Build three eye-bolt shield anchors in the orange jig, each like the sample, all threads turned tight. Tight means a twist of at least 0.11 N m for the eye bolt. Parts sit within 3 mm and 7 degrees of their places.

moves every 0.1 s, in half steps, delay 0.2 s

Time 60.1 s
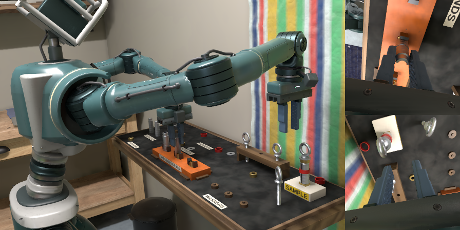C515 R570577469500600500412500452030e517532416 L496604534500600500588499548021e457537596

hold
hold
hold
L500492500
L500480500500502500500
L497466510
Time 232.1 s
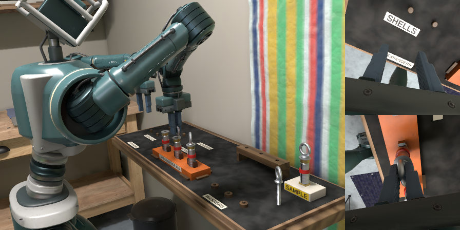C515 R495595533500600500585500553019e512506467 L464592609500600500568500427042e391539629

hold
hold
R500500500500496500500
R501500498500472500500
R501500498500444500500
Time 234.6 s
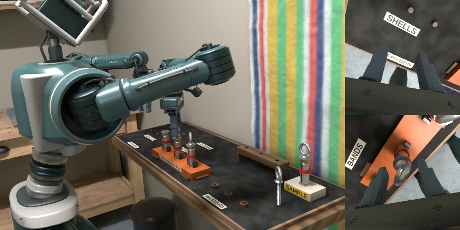C515 R495595533499600500502500400045e524531463 L464592609500600500568500427042e391539629

R502500501500380500500
R500502500500380500500e502510501
R500500500500380500500
R500500500500384500500
R500500500500402500500
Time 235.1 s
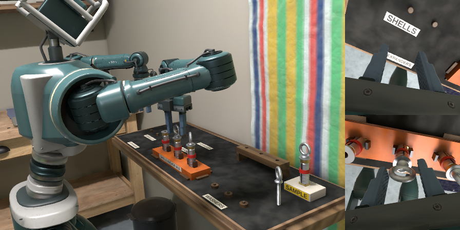C515 R495595533499600500595501468045e524534463 L464592609500600500568500427042e391539629

R500500500500426500500
R500500500500458500500
hold
hold
hold
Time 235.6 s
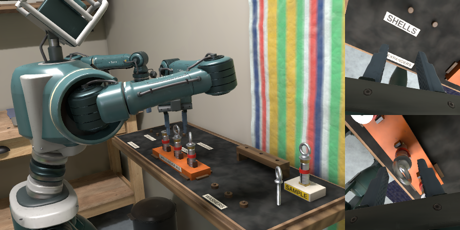C515 R495595533499600500599501513045e525537463 L464592609500600500568500427042e391539629

R500500500500500500462
hold
hold
hold
hold
hold
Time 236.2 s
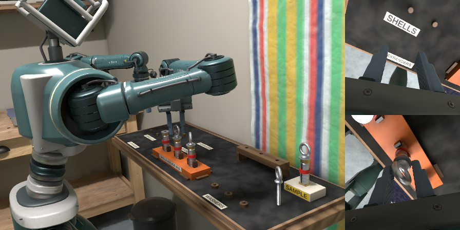C515 R495595533499600500599501513020e525537463 L464592609500600500568500427042e392539629

hold
hold
R500500500500516500500
R500500500500542500500
R500500500500572500500e497486501
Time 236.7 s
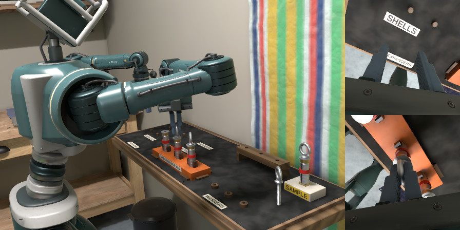C515 R495595533499600500599501512008e525537463 L464592609500600500568500427042e391539629

R500500500500598500500
R500500500500614500500
R500500500500620500500
R500500500500620500500e497486501
R500500500500620500500
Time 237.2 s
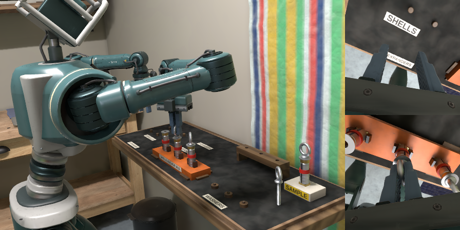C515 R495595533499600500577501436008e524534463 L464592609500600500568500427042e391539629

R500500500500620500500e496480500
R500500500500620500500
R500500500500620500500
R500500500500622500500
R500500500500622500500e495480502
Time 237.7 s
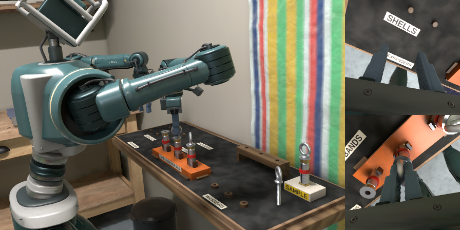C515 R495595533499600500477500403008e523529463 L464592609500600500568500427042e391539629

R500500500500620500500
R498500499500620500500
R498500499500620500500e493478501
R498500499500620500500
R498500499499620502500
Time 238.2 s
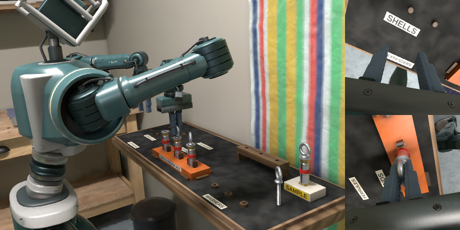C515 R496595533500600500402500479008e522524463 L464592609500600500568500427042e392539629

R498500499499620502500e491476505
R497500501499620502500
R497500501500620500500
R497500501499620502500
R497500501499620502500e487472505
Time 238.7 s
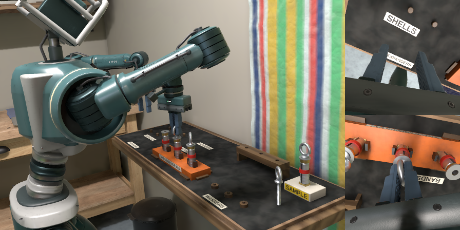C515 R496595533500600500438500579008e519518464 L464592609500600500568500427042e392539629

R497500501499620502500
R497500501500620500500
R498500499501620503500
R498500499501608503500e482472505
R498500499499588502500
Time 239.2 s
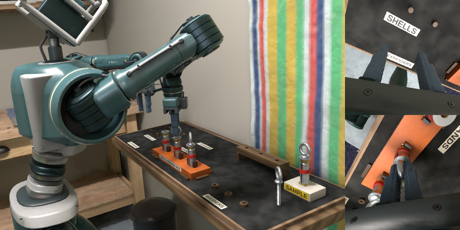C515 R496595533500600500543500590008e515511466 L464592609500600500568500427042e391539629

R497500501499558502500
R497500501499526502500
hold
R498500499
hold
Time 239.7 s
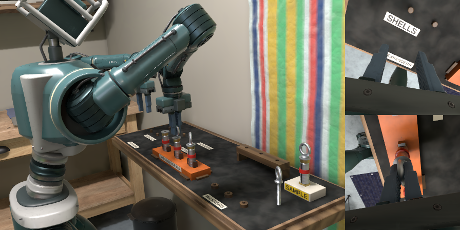C515 R496595533500600500585500552008e513507467 L464592609500600500568500427042e392539629

R498500499499498502537
hold
hold
hold
hold
hold
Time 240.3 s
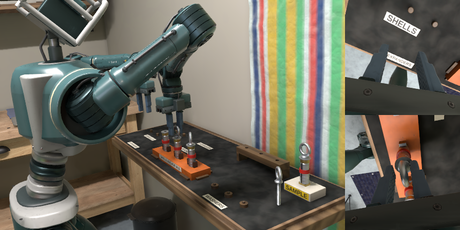C515 R495595533499600500585501553033e513507467 L464592609500600500568500427042e391539629

hold
hold
R500500500500486500500
R500500500500460500500
R502500501502428501500
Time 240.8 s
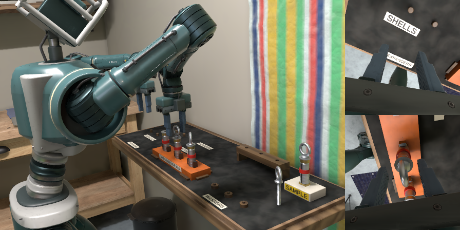C515 R495595533499600499583501556045e513507467 L464592609500600500568500427042e391539629

R502500501502400501500
R501500498501386498500
R500500500501382498500
R500500500500380500500
R502502501500380500500
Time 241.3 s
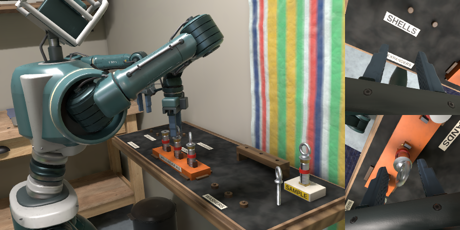C515 R495595533499600500508500600045e518514465 L464592609500600500568500427042e391539629

R503502499500380500500e511522496
R500500500500380500500
R500498500503380499500
R500500500500380500500
R500500500500380500500
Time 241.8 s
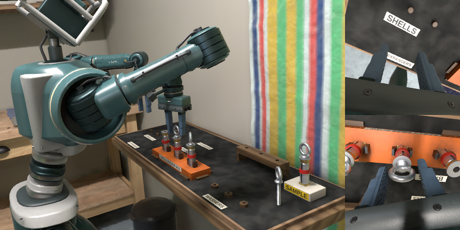C515 R495595533499600500414499550045e521521464 L464592609500600500568500427042e391539629

R500500500500380500500e505516498
R501502498500380500500
R500500500500380500500
R500500500500380500500
R500500500500380500500
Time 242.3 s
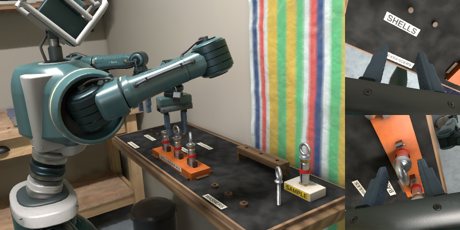C515 R495595533499600499417499445045e523527463 L464592609500600500568500427042e391539629

R500502500500380500500e504512497
R500500500502380501500
R500500500500380500500
R500500500500380500500
R500500500500380500500
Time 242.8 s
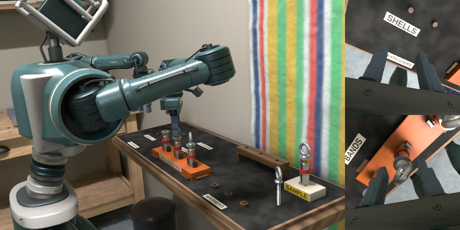C515 R495595533499600500513500401045e524532463 L464592609500600500568500427042e391539629

R501500498500380500500e502510501
R503500499500380500500
R500500500500380500500
R500502500500392500500
R500500500501414498500
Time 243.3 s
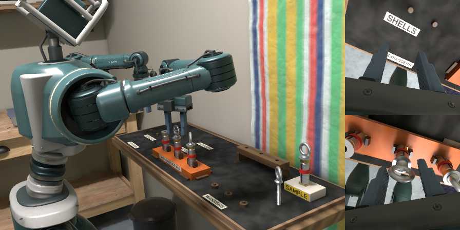C515 R495595533499600500595501468045e525536463 L464592609500600500568500427042e392539629

R500500500500442500500
R500500500500474500500
hold
hold
R500500500500500500462
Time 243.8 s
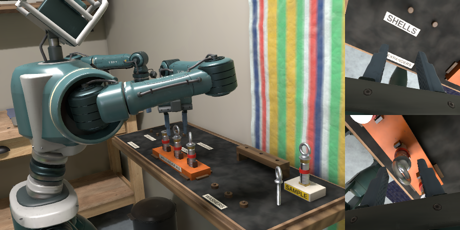C515 R496595533499600500599501513045e525537463 L464592609500600500568500427042e392539629

hold
hold
hold
hold
hold
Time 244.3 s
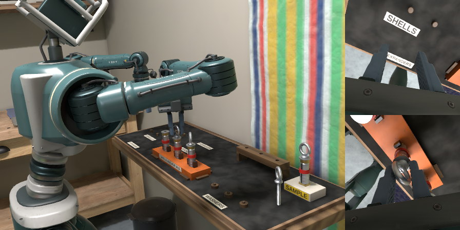C515 R496595533499600500599501513014e525537463 L464592609500600500568500427042e391539629

hold
hold
R500500500500506500500e498494504
R500500500500528500500e498488499
R500500500500554500500
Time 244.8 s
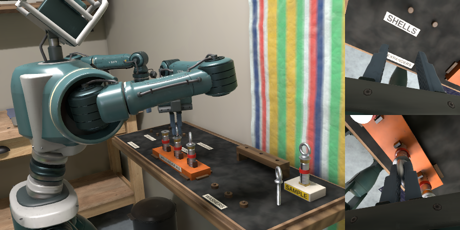C515 R496595533499600500599501511008e525537463 L464592609500600500568500427042e391539629

R500500500500584500500
R500500500500608500500
R500500500500618500500
R500500500500620500500e496484503
R500500500500620500500
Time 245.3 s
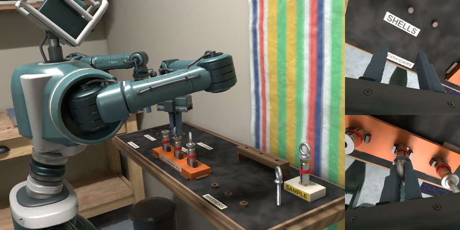C515 R495595533499600500577500436008e524535463 L464592609500600500568500427042e391539629

R500500500500620500500
R500500500500620500500e496482500
R500500500500622500500
R500500500500620500500
R500500500500620500500
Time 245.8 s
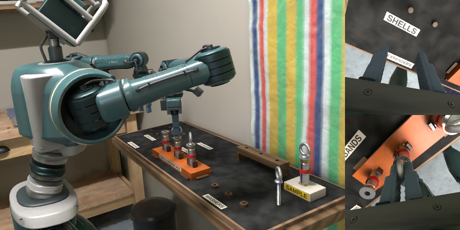C515 R495595533499600500476500403008e523530463 L464592609500600500568500427042e391540629

R500500500500620500500e495480502
R500500500500620500500
R498500499500620500500
R498500499500620500500e493476501
R498500499500620500500
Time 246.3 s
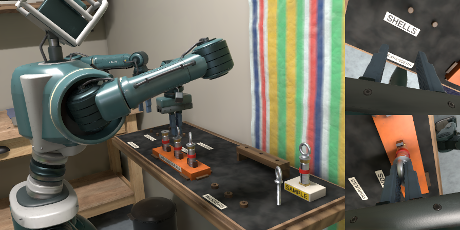C515 R496595533500600500402500479008e522526463 L464592609500600500568500427042e392539629

R497500501499620502500
R497500501499620502500
R500500500499622502500e489474504
R498500499499620502500
R498500499500620500500
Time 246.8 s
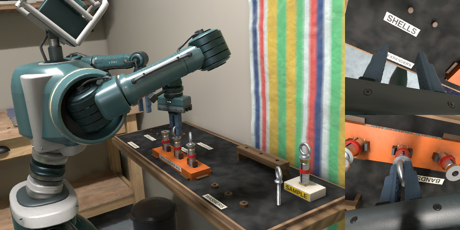C515 R496595533499600500438500578008e520519464 L464592609500600500568500427042e392539629

R497500501500620500500
R497500501499620502500
R497500501499620502500e483470507
R497500501499616502500
R497500501499598502500
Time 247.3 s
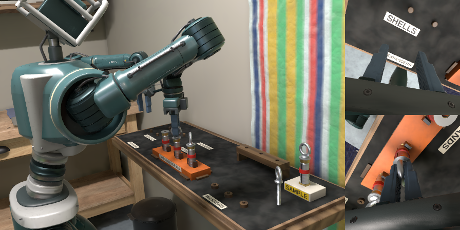C515 R496596533500600500543500590008e516512466 L464592609500600500568500427042e392539629

R498500499501574503500
R498500499502540501500
R498500499500514500500
R497500501499502502500
hold
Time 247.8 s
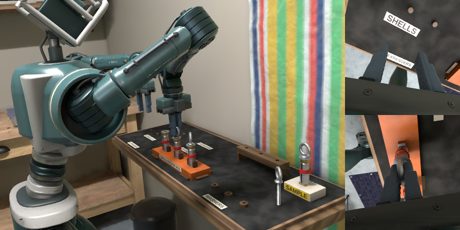C515 R496596533500600500585500553008e514508467 L464592609500600500568500427042e391539629

R498500499499500502537
hold
hold
R502500501
hold
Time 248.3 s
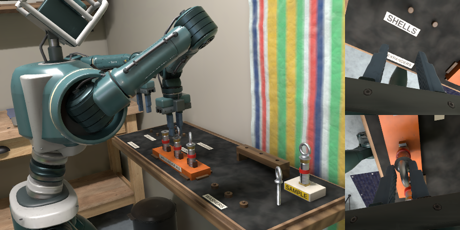C515 R495596533500600499585501553029e514508467 L464592609500600500568500427042e391539629

hold
R500500500500494500500
R500500500500472500500
R500500500502444501500
R500500500502414501500
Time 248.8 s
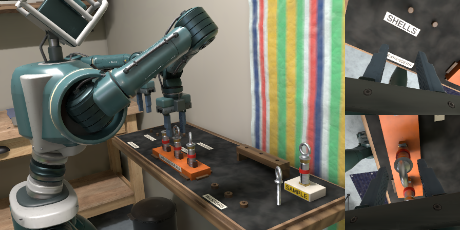C515 R495596533499600499580501560045e514509467 L464592609500600500568500427042e391539629

R501500498500392500500
R502500501501382498500
R502500501501380498500e512522497
R500500500500380500500
R500500500500380500500
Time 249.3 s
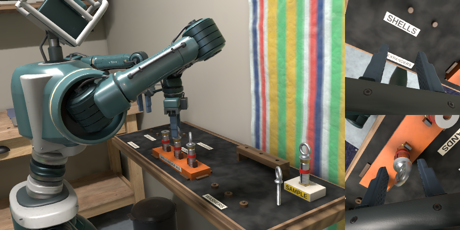C515 R495595533499600500496500600045e518516465 L464592609500600500568500427042e391539629

R500500500500380500500
R501500498500380500500
R501500498500380500500
R500500500500380500500e506516496
R500500500502380501500
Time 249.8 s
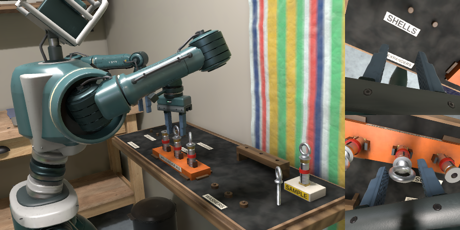C515 R495595533499600499409499540045e521523464 L464592609500600500568500427042e391539629

R500500500500380500500
R500500500500380500500
R500502500500380500500e504516500
R502500501500380500500
R500500500500380500500
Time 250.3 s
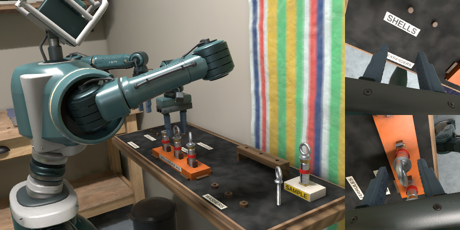C515 R495595533499600500423499436045e523528463 L464592609500600500568500427042e391539629

R500500500502380501500
R500500500502378501500e503514499
R501500498500380500500
R500500500500380500500
R500502500500380500500
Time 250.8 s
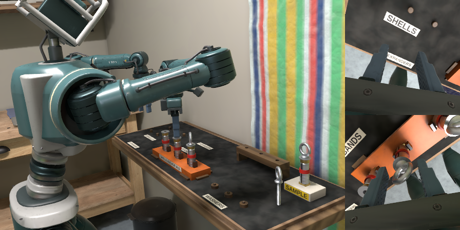C515 R495595533499600500524500403045e524532463 L464592609500600500568500427042e391539629

R502500501501380498500e501510503
R500500500500380500500
R500500500500384500500
R500500500500402500500
R500500500500426500500
